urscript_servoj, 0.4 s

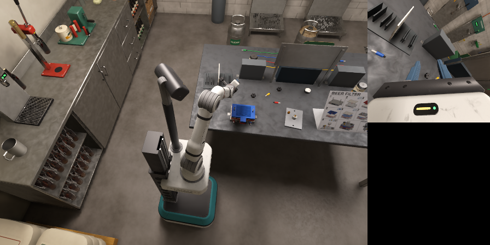R joints -70 26 110 -18 -16 134, 274 650 218, 21 84 -51, 59 30 75, 44. Torso joints 507. Base. Camera 181 -501 1493, -14 51 -85, 98 17 -6
servoj([-1.2254, 0.4505, 1.9226, -0.3075, -0.2813, 2.3405])
rq_move(153)
set_torso([0.507])
set_base([0.000, 0.000, 0.0000])

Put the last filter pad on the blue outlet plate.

servoj([-1.3139, 0.5057, 1.7262, -0.0826, -0.0201, 2.4638])
set_base([0.000, 0.000, -0.0001])
